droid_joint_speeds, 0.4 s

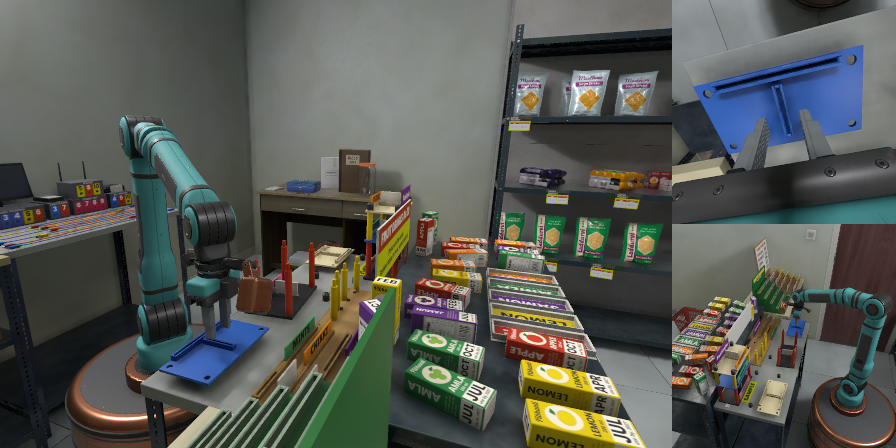R joints -3 -3 115 0 68 -32, 602 28 64, 0 0 -100, -56 83 0, 37. Base. Camera 1304 -169 458, -79 56 -24, 57 82 1

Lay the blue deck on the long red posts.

[0.00, 0.01, 0.04, 0.00, -0.06, 0.00, 0.66, 0.000, 0.000, 0.000]
